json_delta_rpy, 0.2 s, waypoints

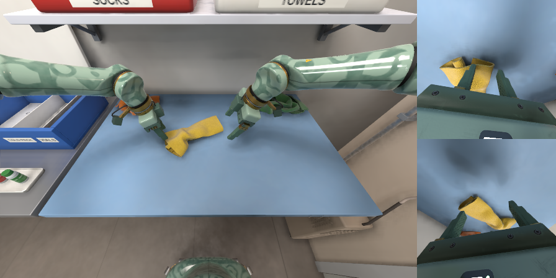R 568 -79 880, 14 41 -90, -99 0 -16, 95. L 569 174 840, 8 -22 -97, 94 34 0, 47. Base. Head 0 50. Camera 206 0 1230, 64 0 -77, 0 -100 0

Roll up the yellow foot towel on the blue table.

{"right": {"position": {"x": -0.2, "y": 0.1, "z": 0.3}}, "left": {"position": {"x": 1.7, "y": -3.9, "z": -16.0}, "rotation": {"roll": 0.0, "pitch": -0.2, "yaw": 0.0}}}
